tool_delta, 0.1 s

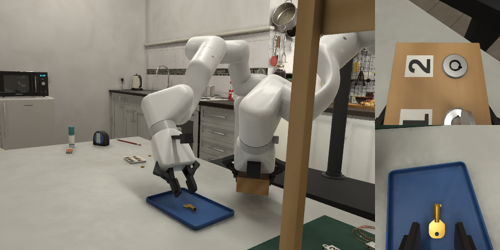R -4 271 748, 36 73 -59, -86 0 -52, 36. L 187 265 812, 15 77 62, 97 0 -23, 80. Camera 325, 0 15 99, 100 -3 0

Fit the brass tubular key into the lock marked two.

R500499520500500500500 L500500499500500500490
